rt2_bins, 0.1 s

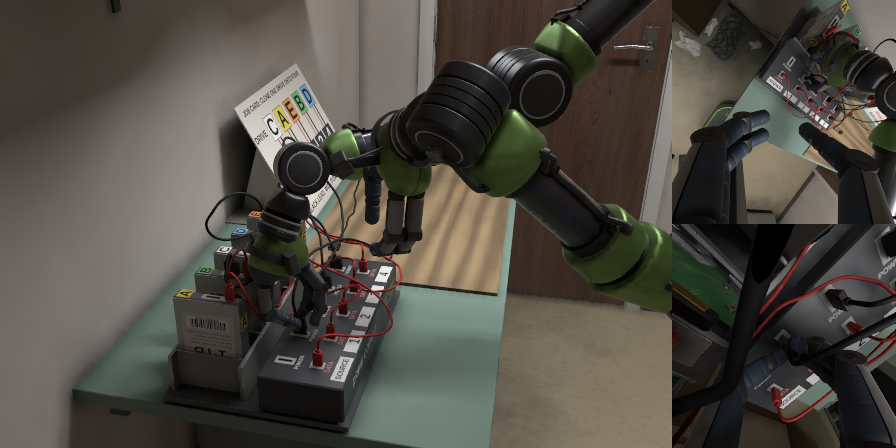R 619 119 95, -17 -9 -98, -60 -78 17, 3, tips 0 -2 142, 12 12 143, -12 24 146. L 470 222 314, 27 -27 -92, 52 -77 38, 32, tips 0 25 145, 12 -24 146, -12 -24 147. Base. Camera 300 988 690, 25 -87 -43, -96 -27 -2

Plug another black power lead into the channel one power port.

0 128 128 128 128 128 128 255 128 128 128 128 128 128 128 128 128 128 128 128 128 128 128 191 128 128 128 128 128 128 128 128 128 128 128 128
